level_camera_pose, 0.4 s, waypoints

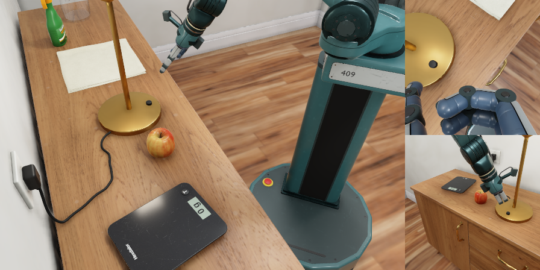R -85 549 888, -46 86 22, 41 -1 91, 31, tips 0 -64 122, 10 -18 82, -10 -18 82. Camera 1492, 0 70 72, 100 0 0
R479637472454586522541499591031t500500500i500500500m500500500

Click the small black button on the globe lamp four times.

R465649473453588509497489599031i500500499m500500499
